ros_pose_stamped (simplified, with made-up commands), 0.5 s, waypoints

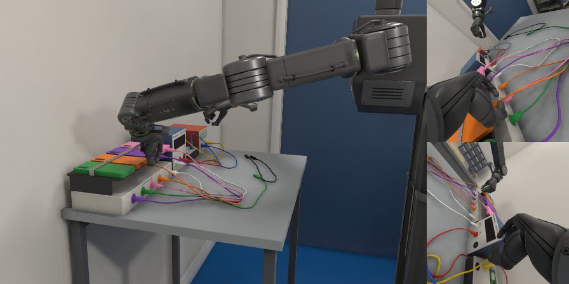R 584 -185 967, 46 21 -86, 36 85 40, 7, tips 15 26 90, 15 53 92, 6 36 62, -9 34 55, -18 33 50. L 629 191 923, 7 -7 -99, -5 100 -8, 5, tips 16 -27 90, 15 -52 92, 6 -37 55, -8 -35 48, -19 -35 44. Base. Camera 178 1184 1255, 27 -93 -24, -96 -28 1
right_pose: {position: {x: 0.5837, y: -0.1849, z: 0.9665}, orientation: {x: 0.225, y: 0.939, z: 0.161, w: 0.206}}
right_gripper: {position: 0.0065}
right_thumb: {thumb_x: 0.0147, thumb_y: 0.0256, thumb_z: 0.0904}
right_index: {index_x: 0.0147, index_y: 0.0530, index_z: 0.0918}
right_middle: {middle_x: 0.0056, middle_y: 0.0364, middle_z: 0.0623}
right_ring: {ring_x: -0.0085, ring_y: 0.0341, ring_z: 0.0552}
right_little: {little_x: -0.0183, little_y: 0.0332, little_z: 0.0496}
left_pose: {position: {x: 0.6294, y: 0.1913, z: 0.9233}, orientation: {x: -0.024, y: 0.998, z: -0.037, w: 0.034}}
left_gripper: {position: 0.0049}
left_thumb: {thumb_x: 0.0157, thumb_y: -0.0272, thumb_z: 0.0905}
left_index: {index_x: 0.0147, index_y: -0.0524, index_z: 0.0924}
left_middle: {middle_x: 0.0058, middle_y: -0.0370, middle_z: 0.0549}
left_ring: {ring_x: -0.0082, ring_y: -0.0353, ring_z: 0.0483}
left_little: {little_x: -0.0185, little_y: -0.0348, little_z: 0.0440}
base: {forward: 0.0000, left: 0.0000, turn_left: 0.000}

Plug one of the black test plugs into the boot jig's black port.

right_pose: {position: {x: 0.5397, y: -0.2144, z: 0.9347}, orientation: {x: 0.265, y: 0.932, z: 0.086, w: 0.234}}
right_gripper: {position: 0.0066}
right_thumb: {thumb_x: 0.0144, thumb_y: 0.0258, thumb_z: 0.0909}
right_index: {index_x: 0.0145, index_y: 0.0536, index_z: 0.0921}
right_middle: {middle_x: 0.0056, middle_y: 0.0365, middle_z: 0.0620}
right_ring: {ring_x: -0.0085, ring_y: 0.0341, ring_z: 0.0553}
right_little: {little_x: -0.0182, little_y: 0.0332, little_z: 0.0493}
left_pose: {position: {x: 0.6223, y: 0.1830, z: 0.9408}, orientation: {x: -0.045, y: 0.998, z: -0.034, w: 0.031}}
left_gripper: {position: 0.0062}
left_thumb: {thumb_x: 0.0145, thumb_y: -0.0258, thumb_z: 0.0904}
left_index: {index_x: 0.0146, index_y: -0.0535, index_z: 0.0914}
left_middle: {middle_x: 0.0048, middle_y: -0.0366, middle_z: 0.0613}
left_ring: {ring_x: -0.0082, ring_y: -0.0346, ring_z: 0.0531}
left_little: {little_x: -0.0174, little_y: -0.0320, little_z: 0.0489}
base: {forward: -0.0001, left: 0.0000, turn_left: 0.000}
